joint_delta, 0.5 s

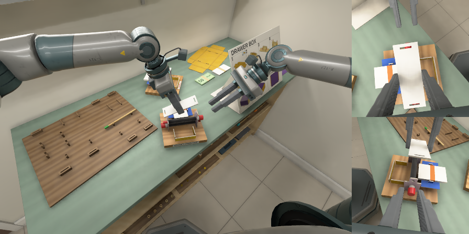R joints 84 73 -91 111 -56 56 119, 526 -276 129, 5 71 -71, 100 -7 0, 28. L joints 94 12 -93 99 -83 66 -8, 544 -137 147, -3 -37 -93, -100 7 0, 47. Torso joints 656. Base. Camera 131 -22 578, 63 -16 -76, -24 -97 0

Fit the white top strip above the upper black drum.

L486495493501482486501495
